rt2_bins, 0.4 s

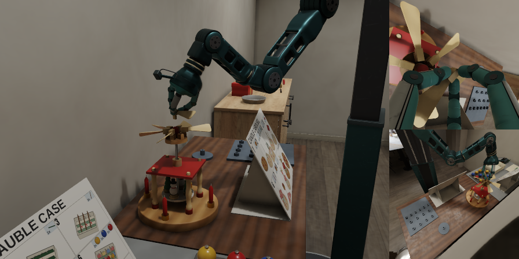R 422 420 345, 50 -25 -83, 6 -95 32, 13, tips 0 -14 152, 14 8 152, -12 7 153. Base. Camera -150 1357 612, 45 -84 -29, -88 -47 -1

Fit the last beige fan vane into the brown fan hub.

0 101 155 114 138 130 131 255 128 128 128 128 128 128 128 128 128 128 128 128
